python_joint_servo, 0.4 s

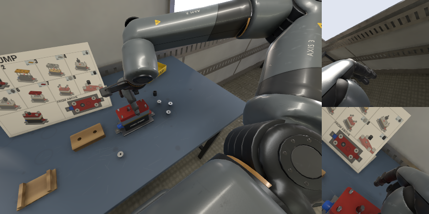R joints 110 83 -92 130 -100 67 -108, 450 -109 957, -1 1 -100, 100 3 -1, 70, tips 17 -12 122, 29 105 124, 6 44 79, -13 40 67. L joints -35 59 64 135 61 -101 45, 313 566 1011, 0 1 -100, -70 -71 -1, 96, tips 17 13 122, 29 -106 123, 6 -107 125, -18 -107 121. Torso joints 531. Base. Camera 117 -41 1284, 57 -35 -74, -52 -85 0
right.servo_j([1.928, 1.456, -1.610, 2.262, -1.749, 1.167, -1.880])
right.gripper.move(0.070)
right.move_thumb(0.017, -0.012, 0.122)
right.move_index(0.029, 0.105, 0.124)
right.move_middle(0.006, 0.044, 0.079)
right.move_ring(-0.013, 0.040, 0.067)
left.servo_j([-0.616, 1.038, 1.125, 2.348, 1.057, -1.763, 0.778])
left.gripper.move(0.096)
left.move_thumb(0.017, 0.013, 0.122)
left.move_index(0.029, -0.106, 0.123)
left.move_middle(0.006, -0.107, 0.125)
left.move_ring(-0.018, -0.107, 0.121)
torso.move(0.531)
base.move(0.000, 0.000, 0.000)

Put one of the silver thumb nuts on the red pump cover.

right.servo_j([1.933, 1.453, -1.610, 2.259, -1.757, 1.204, -1.826])
right.gripper.move(0.061)
right.move_thumb(0.017, -0.005, 0.124)
right.move_index(0.028, 0.092, 0.125)
right.move_middle(0.006, 0.044, 0.076)
